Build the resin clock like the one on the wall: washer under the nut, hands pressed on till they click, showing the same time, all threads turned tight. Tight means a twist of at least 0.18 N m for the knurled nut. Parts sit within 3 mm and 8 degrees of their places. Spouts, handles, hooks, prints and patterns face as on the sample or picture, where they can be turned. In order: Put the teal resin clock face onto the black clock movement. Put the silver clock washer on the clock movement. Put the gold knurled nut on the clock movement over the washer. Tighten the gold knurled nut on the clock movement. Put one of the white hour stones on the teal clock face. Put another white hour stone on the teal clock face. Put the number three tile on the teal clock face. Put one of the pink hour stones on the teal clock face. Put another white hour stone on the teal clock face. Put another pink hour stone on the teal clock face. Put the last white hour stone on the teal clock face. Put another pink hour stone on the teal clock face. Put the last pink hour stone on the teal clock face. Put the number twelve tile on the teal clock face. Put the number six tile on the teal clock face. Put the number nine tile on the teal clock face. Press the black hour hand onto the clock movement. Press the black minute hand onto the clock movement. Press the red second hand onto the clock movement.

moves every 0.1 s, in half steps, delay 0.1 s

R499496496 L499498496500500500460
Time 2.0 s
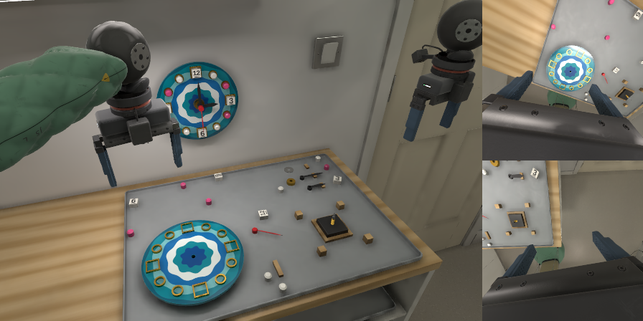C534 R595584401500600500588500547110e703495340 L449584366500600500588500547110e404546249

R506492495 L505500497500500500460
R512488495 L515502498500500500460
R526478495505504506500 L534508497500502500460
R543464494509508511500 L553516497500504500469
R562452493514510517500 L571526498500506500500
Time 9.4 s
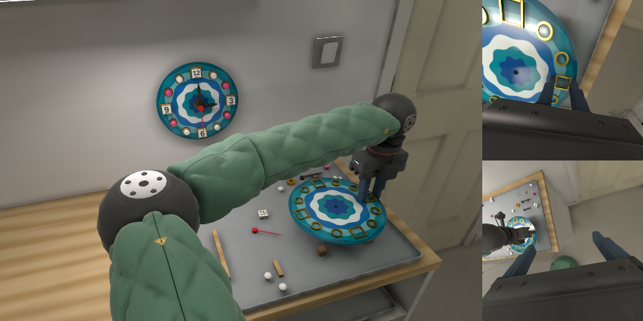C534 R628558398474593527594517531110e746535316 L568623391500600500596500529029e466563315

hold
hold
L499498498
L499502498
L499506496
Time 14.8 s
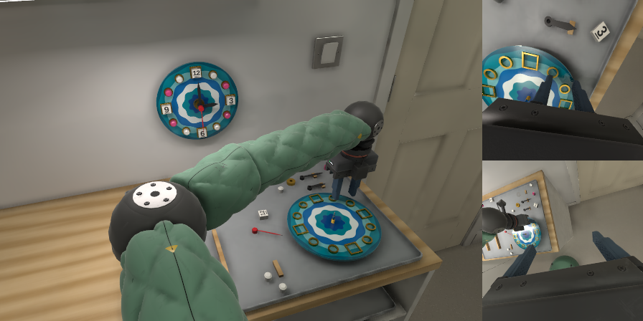C534 R628558398474593527594517531110e746535317 L557632407499600502596500529039e468568316

L438498584508500502500
L438498586508500502500
L438500586508500502500
L436502585508500502500
L444506578508500502500
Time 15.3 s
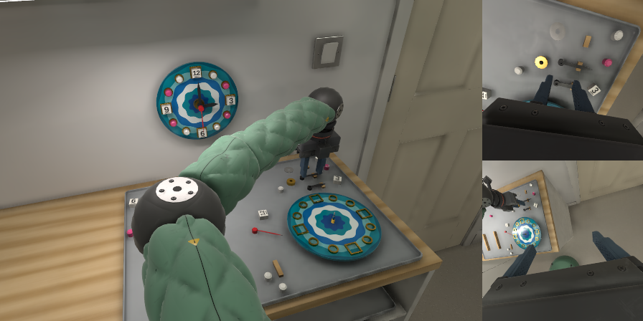C534 R628558398474593527594517531110e746536316 L540632432497600508596500529039e475569319

L449506567
L467506542504500501500
L481506522
L491502508
hold
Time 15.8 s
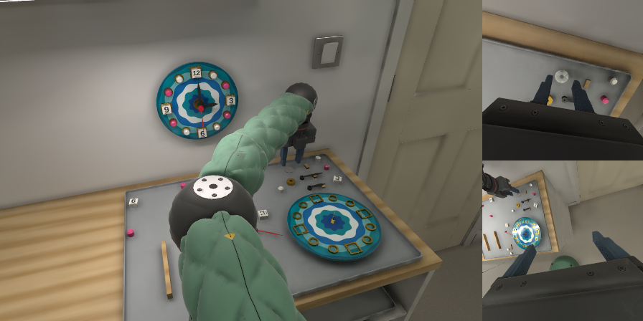C534 R628558398474593527594517531110e746536316 L529635447497599511596500529039e484571322

hold
hold
L501508496
L499518498
L499522498
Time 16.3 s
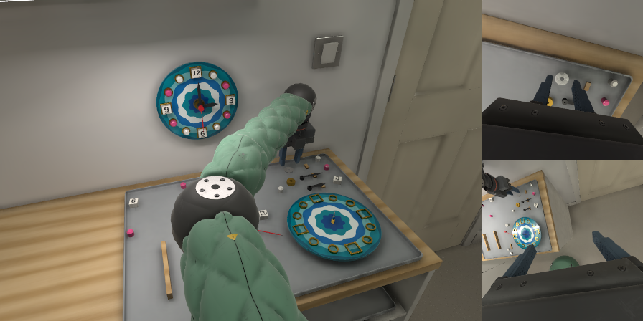C534 R628558398474593527594517531110e746536316 L529637448496599511596500529039e485573323

L499518496
L501514496
L499506496
L501502496
hold
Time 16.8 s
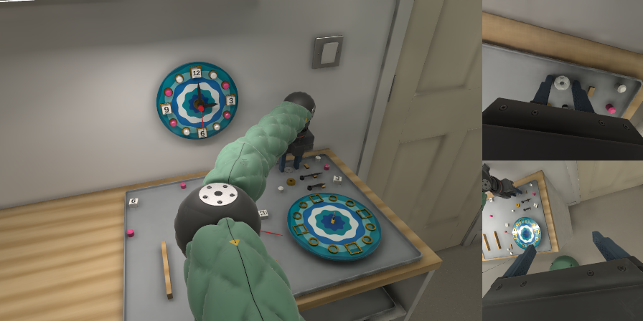C534 R628558398474593527594517531110e746536316 L529641448496599511596500529039e485575323

L499498496502500501503
L499500496502500501462
hold
hold
hold
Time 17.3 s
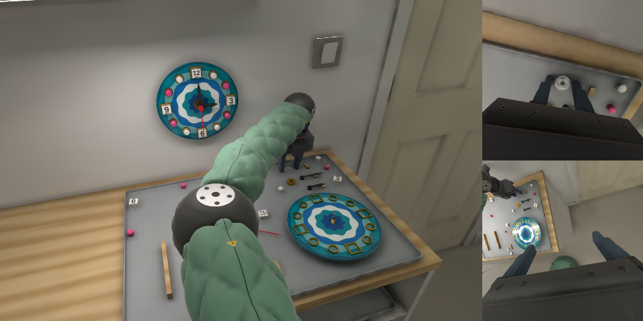C534 R628558398474593527594517531110e746536316 L529641448496599512596500529029e485575322

L499500498
hold
hold
L499492498500500500500
L499480496
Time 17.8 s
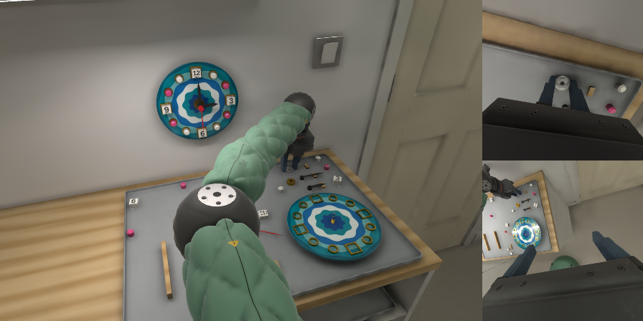C534 R628558398474593527594517531110e746535316 L529641448496599512596500529027e485575323

L502462486
L506450471
L513448448
L521450427
L526458410
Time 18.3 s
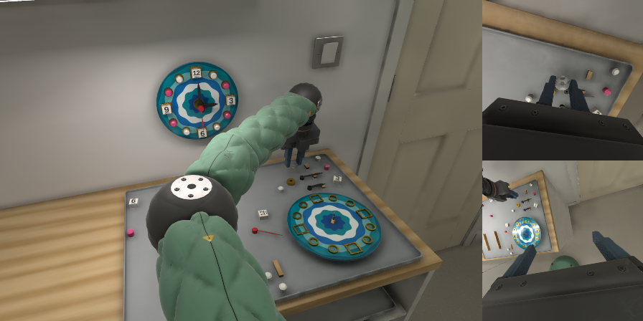C534 R628558398474593527594517531110e746536316 L532630438496599513596500529027e474567318

L529468400
L530476396
L531482394
L534486391
L531490392
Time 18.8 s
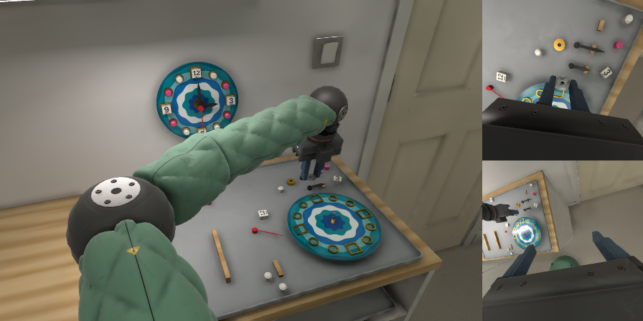C534 R628558398474593527594517531110e746536316 L539625414496599513596500529027e459563311

L530494396
L527498406
L523500419
L518504439
L511508462
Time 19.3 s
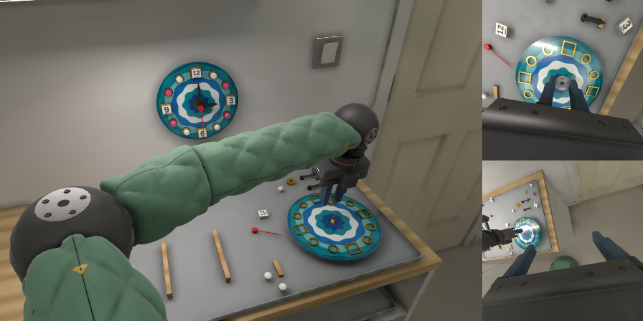C534 R628558398474593527594517531110e746536317 L547624388496599512596500529027e448561304

L507508477
hold
hold
L499498498
hold
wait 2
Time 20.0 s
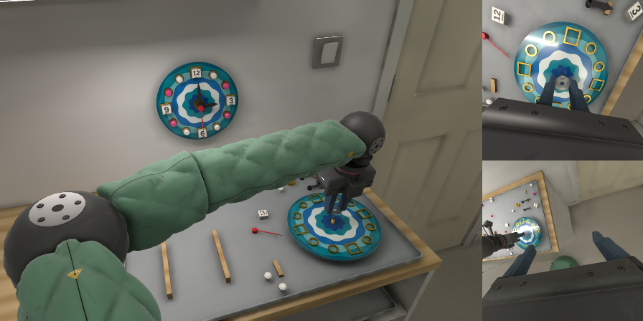C534 R628558398474593527594517531110e746536317 L547626386496599512596500529027e448562304

L501498498
L501502496
L499506496
L499506496
L499506498
L501508498
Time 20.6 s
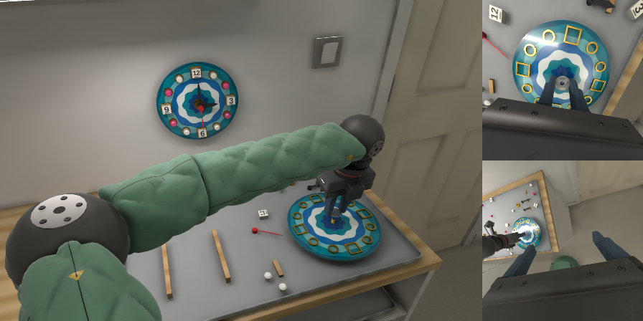C534 R628558398474593527594517531110e746536317 L547628385496599512596500529027e448563304

L501510498
L501508496
L499508498
L499508498
L499508498
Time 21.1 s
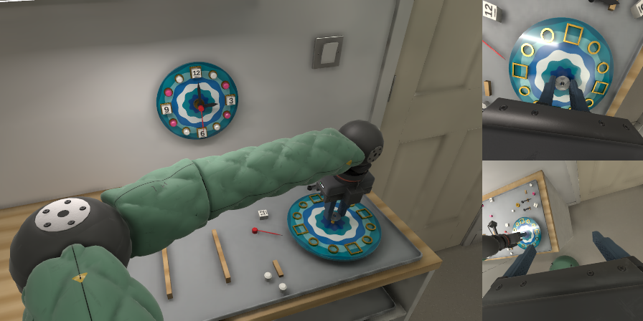C534 R628558398474593527594517531110e746536317 L547631386496599512596500529027e448564304

L499508496
L499508498
L499508498
L499496498
hold
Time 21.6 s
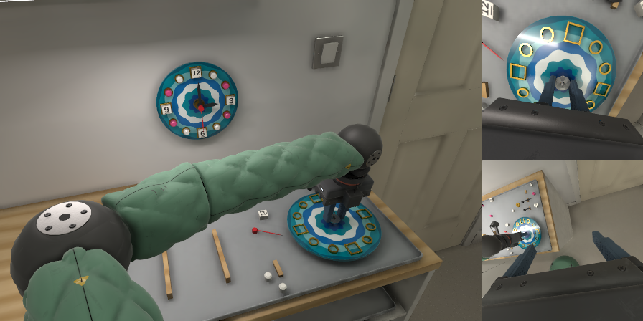C534 R628558398474593528594517531110e746536317 L547632385496599512596500529027e448566304

hold
hold
hold
hold
hold
L501498498
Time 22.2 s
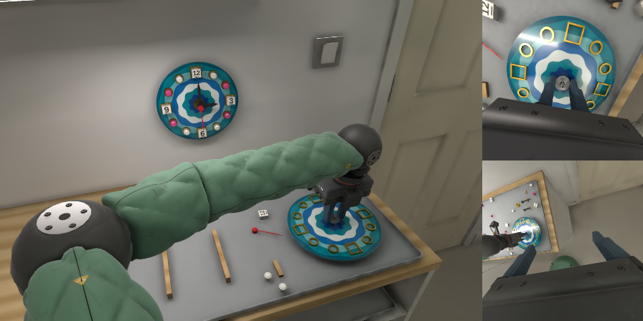C534 R628558398474593527594517531110e746536317 L547632385496599512596500529027e448565304

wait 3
L499500498
L499502498
L499506498
L499510498
L499498498
hold
hold
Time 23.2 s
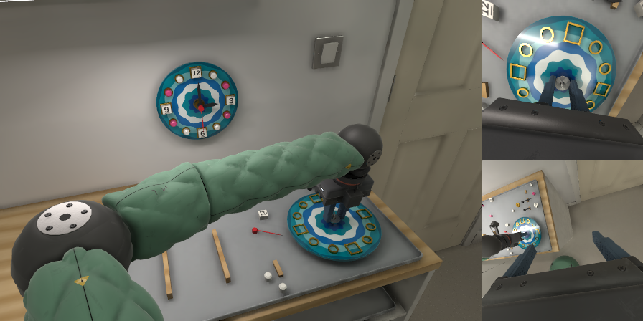C534 R628558398474593527594517531110e746536317 L547632386496599512596500529027e448566304

hold
hold
hold
hold
hold
L501498496
